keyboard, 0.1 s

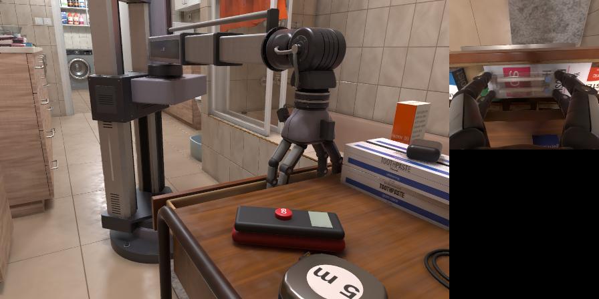R 153 242 549, 0 100 0, 89 0 46, 104, tips 18 -62 148, 18 58 148, -18 58 147, -18 -61 147. Camera 844, 0 30 95, 100 -1 0

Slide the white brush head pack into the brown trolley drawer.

> r2 x15
